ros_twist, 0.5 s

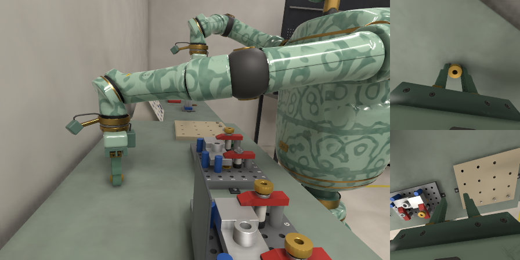R 422 -200 187, 0 0 -100, 0 -100 0, 40. L 639 146 -1, 0 -1 -100, 25 -97 1, 29. Base. Camera 514 703 269, -10 -96 -25, -99 9 6

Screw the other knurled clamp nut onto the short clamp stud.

right_twist: {linear: {x: 0.000, y: 0.000, z: 0.000}, angular: {x: 0.00, y: 0.00, z: 0.00}}
right_gripper: {position: 0.040}
left_twist: {linear: {x: -0.046, y: -0.010, z: 0.079}, angular: {x: 0.00, y: 0.00, z: 0.00}}
left_gripper: {position: 0.000}
cmd_vel: {linear: {x: 0.000, y: 0.000}, angular: {z: 0.000}}
